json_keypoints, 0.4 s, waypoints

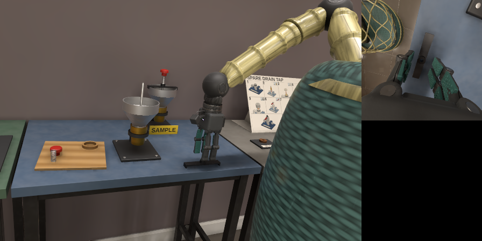R 526 -140 834, 0 0 -100, 95 -30 0, 46. Camera -60 537 1215, 70 -65 -30, -64 -75 13
{"arm": {"points": [526.5, -139.7, 953.5, 494.5, -129.9, 833.6, 557.9, -149.9, 833.5]}}

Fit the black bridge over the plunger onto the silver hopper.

{"arm": {"points": [525.7, -140.3, 921.3, 493.8, -130.2, 801.4, 556.9, -150.8, 801.3]}}
